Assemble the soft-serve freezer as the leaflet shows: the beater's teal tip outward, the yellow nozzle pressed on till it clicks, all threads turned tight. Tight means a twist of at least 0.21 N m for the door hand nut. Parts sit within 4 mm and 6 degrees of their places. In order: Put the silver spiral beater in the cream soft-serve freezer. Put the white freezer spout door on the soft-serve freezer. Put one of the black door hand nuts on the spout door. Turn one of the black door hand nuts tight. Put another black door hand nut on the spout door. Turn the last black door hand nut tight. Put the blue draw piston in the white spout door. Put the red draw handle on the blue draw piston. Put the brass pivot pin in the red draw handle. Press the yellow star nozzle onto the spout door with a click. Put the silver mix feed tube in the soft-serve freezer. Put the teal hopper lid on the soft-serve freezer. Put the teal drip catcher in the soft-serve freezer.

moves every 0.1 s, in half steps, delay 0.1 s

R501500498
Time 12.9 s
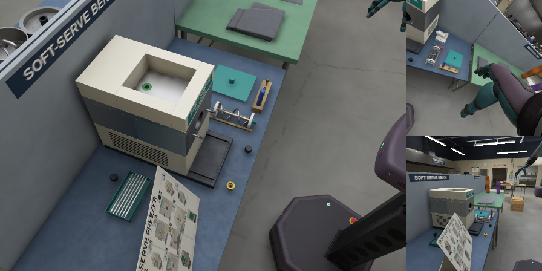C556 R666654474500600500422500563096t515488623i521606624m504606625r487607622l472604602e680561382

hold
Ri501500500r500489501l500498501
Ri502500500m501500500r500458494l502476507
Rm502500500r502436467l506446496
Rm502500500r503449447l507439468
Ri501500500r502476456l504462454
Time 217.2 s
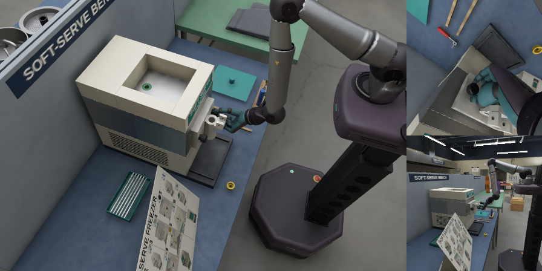C556 R527733432406502535502600499012t509527624i516565625m507545563r490543556l478542551e568621441

R503498499491500504500
R503498499491500504500t514533487
R503500499492500503500
R504500500494500504500e499498497
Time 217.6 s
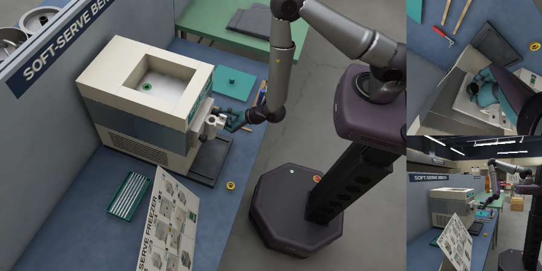C556 R527733432406502535500600494012t510528623i518565625m507545563r490543556l478542551e569621443

R504500500495500502500t515533486e496492478
R504500500496498503500e492490462
R504500500496500503500e491488460
R503498499496500503500t517534486e492488458
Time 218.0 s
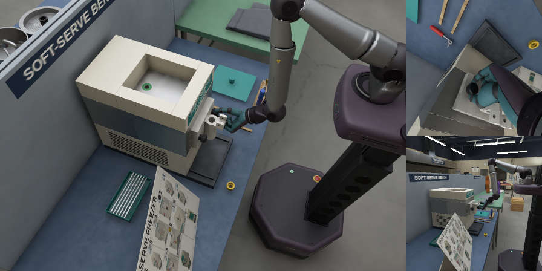C556 R527733432406502535500600492012t510528623i518564625m507545563r490543556l478542551e569620440

R504500500495500502500e492488453
R505502498e491488442
R507504499t518534485i503469486e491490430
Re491492419
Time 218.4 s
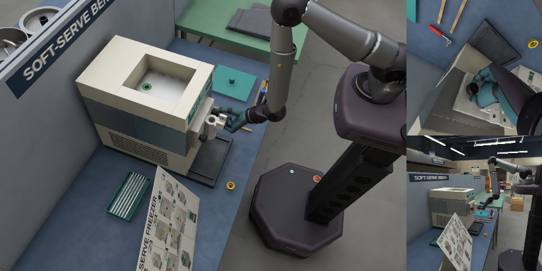C556 R527733432406502534499600490012t510527624i518564625m507545563r490543556l478542551e567618432

R506502501496500500500t518536484i503471486e495492417
R502498501500500500500i505472488e502502514
hold
hold
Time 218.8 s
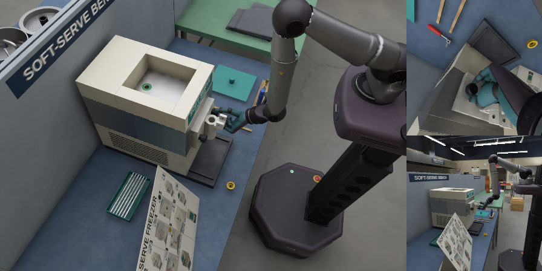C556 R527734431406503534499600490014t513526624i516564625m507545562r490543556l478542551e566617421

hold
hold
Rt512526491i503480493
Rt504508499i501494499
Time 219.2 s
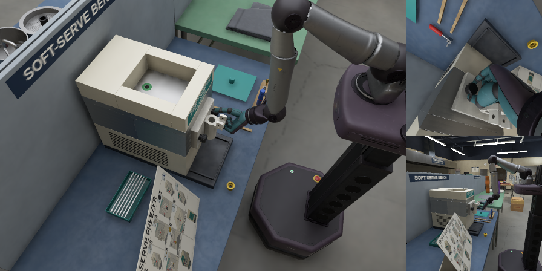C556 R527733431406503534500600491014t513526624i515564625m507545562r490543556l478542551e567617426

Rt500499500i500501500
R504498502497502501500t500497500i500503500
Rt501495500i500505500m500500501
Rt502492500i500511500m500499505r500499502l500499501
